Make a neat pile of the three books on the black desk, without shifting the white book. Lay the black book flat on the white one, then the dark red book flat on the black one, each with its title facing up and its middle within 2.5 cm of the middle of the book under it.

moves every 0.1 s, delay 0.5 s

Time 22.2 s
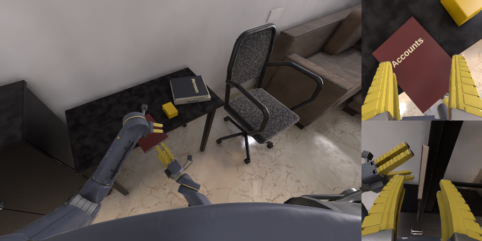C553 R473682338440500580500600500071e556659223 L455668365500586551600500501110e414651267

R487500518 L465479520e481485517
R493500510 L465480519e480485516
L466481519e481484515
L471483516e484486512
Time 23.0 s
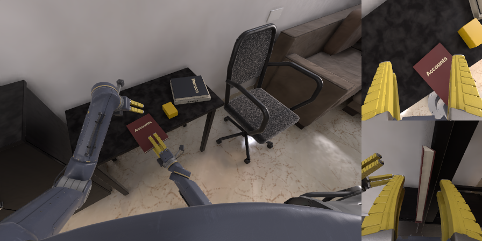C553 R463682352440500580500600500071e547661236 L428644381500586550600500501110e403641282

hold
R500500500500500500460
R500500499500500500460
R500500500500500500460
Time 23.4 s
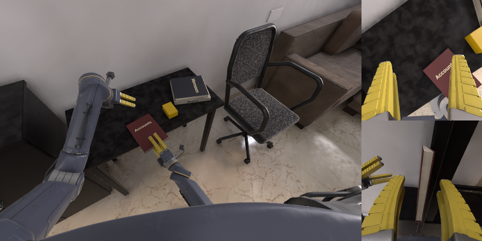C553 R463682352439500579500600500071e548661237 L423641383499586551600500501110e400637285

R500500500500500500460
R500500500500500500460
R500500500500500500460
R500500500500500500466
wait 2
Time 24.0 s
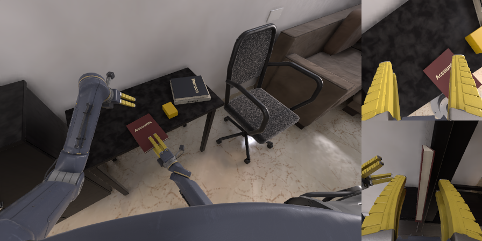C553 R463682352439500579500600500054e548661237 L423641383499586551600500501110e400637285

hold
R500498500
R500490500
R500479500
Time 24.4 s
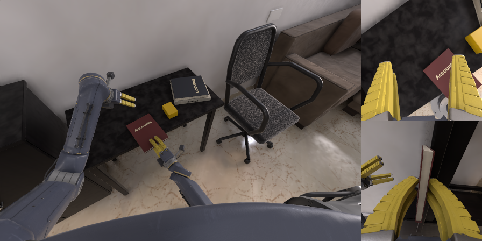C553 R463682352439500579500600500014e548661237 L423641383499586551600500501110e400637285

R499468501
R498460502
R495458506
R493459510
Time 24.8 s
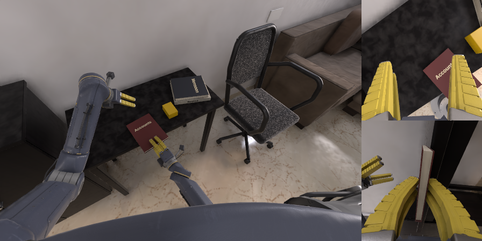C553 R463681352439500579500600500012e548661237 L423641383499586551600500501110e400637285

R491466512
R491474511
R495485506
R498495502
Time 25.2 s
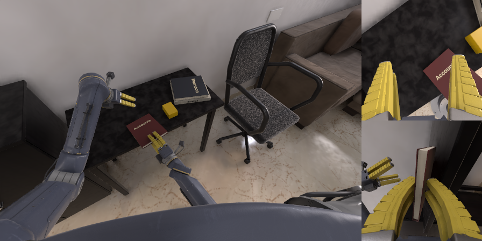C553 R463667352439500579500600500016e553661240 L423641383499586551600500501110e400637285

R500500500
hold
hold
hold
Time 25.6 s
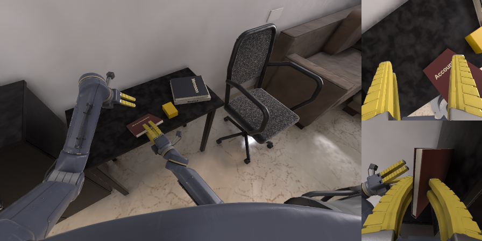C553 R459653357439500579500600500027e553661247 L423641383499586551600500501110e400637285

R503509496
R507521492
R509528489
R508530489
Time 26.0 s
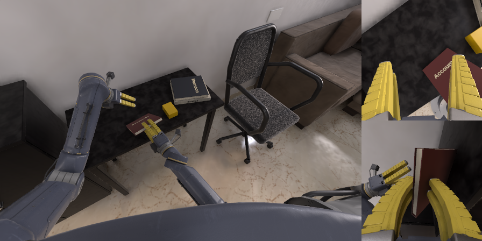C553 R459653357439501579500600500018e553661247 L423641383499586551600500501110e400637285

R507531491
R504529494
R502527497
R501525499
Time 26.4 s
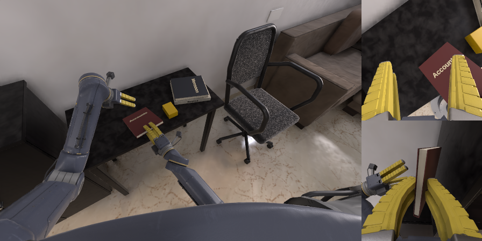C553 R461661354439500579500600500015e554661242 L423641383499586551600500501110e400637285

R500522499
R500517500
R500510500
hold
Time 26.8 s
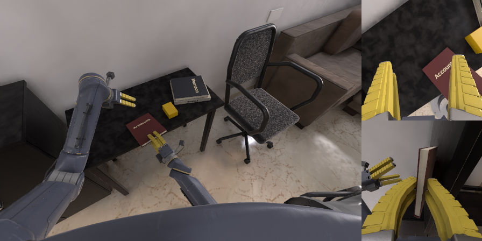C553 R463673351439500579500600500014e551661236 L423641383499586551600500501110e400637285

hold
R500500500500500500524
hold
hold
